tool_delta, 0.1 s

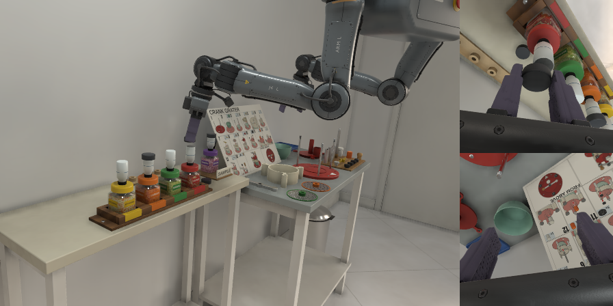R 285 169 1556, -14 96 23, -85 0 -52, 94. L -104 220 1052, -21 98 -2, 10 0 -100, 34. Base. Camera 1220, 2 24 97, 100 -7 0

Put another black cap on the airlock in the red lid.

R499500500500500500500 L505506509500500499467 B500500500
